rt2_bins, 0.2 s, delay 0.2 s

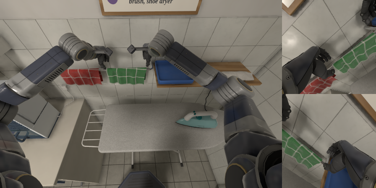R 646 -70 1325, 25 2 -97, 96 9 25, 36, tips 15 21 124, 21 72 125, 4 73 126, -12 73 122, -28 75 109. L 643 154 1319, 23 -4 -97, -96 17 -24, 37, tips 15 -21 124, 21 -73 125, 4 -73 125, -13 -73 122, -28 -74 109. Base. Camera 113 -5 1684, 64 -4 -77, -7 -100 0

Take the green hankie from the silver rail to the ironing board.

0 132 133 121 129 127 128 158 128 128 128 128 128 128 128 128 128 128 128 128 128 128 128 135 125 122 128 125 126 159 128 128 128 128 128 128 128 128 128 128 128 128 128 128 128 128 128 128
